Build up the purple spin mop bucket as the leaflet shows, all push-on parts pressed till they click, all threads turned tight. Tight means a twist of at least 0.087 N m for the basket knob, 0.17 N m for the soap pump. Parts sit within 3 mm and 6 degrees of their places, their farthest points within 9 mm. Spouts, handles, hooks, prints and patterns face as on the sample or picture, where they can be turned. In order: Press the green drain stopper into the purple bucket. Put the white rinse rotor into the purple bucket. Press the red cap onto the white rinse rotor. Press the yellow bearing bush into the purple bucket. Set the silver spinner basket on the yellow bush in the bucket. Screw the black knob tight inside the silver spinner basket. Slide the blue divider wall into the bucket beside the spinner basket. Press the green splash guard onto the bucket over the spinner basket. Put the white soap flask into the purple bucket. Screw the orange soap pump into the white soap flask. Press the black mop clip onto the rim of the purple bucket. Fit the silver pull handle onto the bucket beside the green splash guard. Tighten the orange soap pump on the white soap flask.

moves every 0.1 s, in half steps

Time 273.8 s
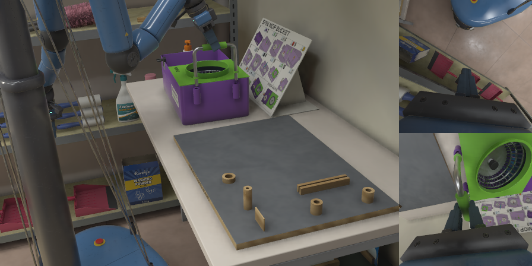C525 R511608631538592508477501597020e443595575 L337710695500600500422500438000e372595651

hold
hold
hold
R500506500
R500514500
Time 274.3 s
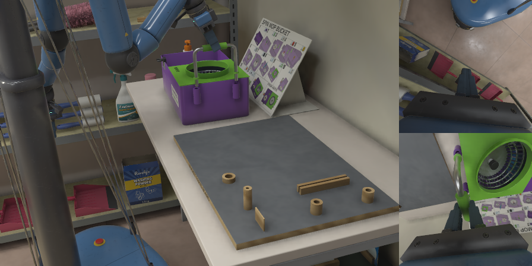C525 R511609631538592508477501597020e443595575 L337711695500600500422500438000e372595651

R498520499
R498522499
R500518500
R500514500
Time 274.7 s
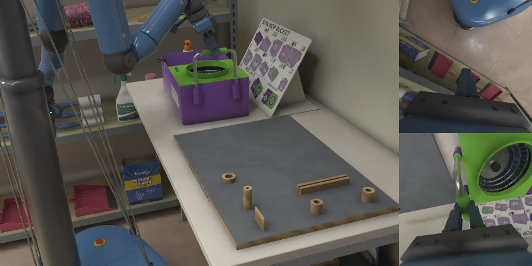C525 R511613631538592508477501597020e441595573 L337710695500600500422500438000e372595651

hold
hold
hold
R501506498
R501514498
